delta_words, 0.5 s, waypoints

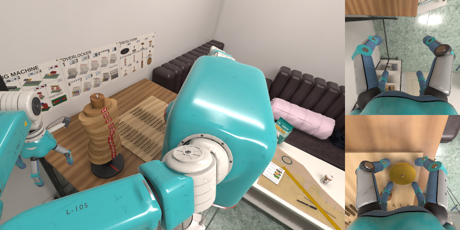R 228 892 1042, -1 100 0, 18 0 -98, 69, tips 0 -41 123, 42 0 123, 0 42 124, -42 0 124. L -300 501 312, -2 100 1, 98 1 21, 107, tips 0 60 123, 60 0 123, 0 -60 123, -61 0 123. Base. Camera 917, 9 65 76, 99 -13 0

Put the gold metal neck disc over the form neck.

R up 1 tipaway 0 close 12t500505500i495500500m500493499r506500499 L right 0 close 1t500500500i500500500m500500500r500500500 B500500500
